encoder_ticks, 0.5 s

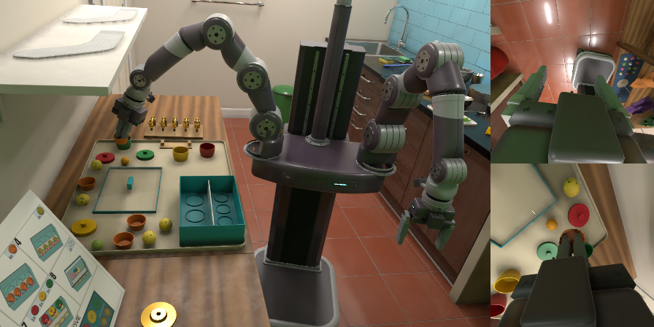R joints 84 21 10 101 -3 27 -73, 106 -663 101, 2 -37 -93, -15 -92 36, 11. L joints 16 10 21 120 0 29 -16, 351 271 27, 0 0 -100, 0 -100 0, 94. Torso joints 591. Base. Camera 1191 -151 681, -86 -7 -50, -13 99 8
3003,2283,2160,3195,2019,2355,1213,11,2229,2161,2289,3408,2047,2383,1868,94,591,0,0,2048

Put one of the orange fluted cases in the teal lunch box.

2831,2098,2205,3394,1928,2306,1394,12,2230,2161,2289,3407,2048,2384,1866,94,591,0,0,2048
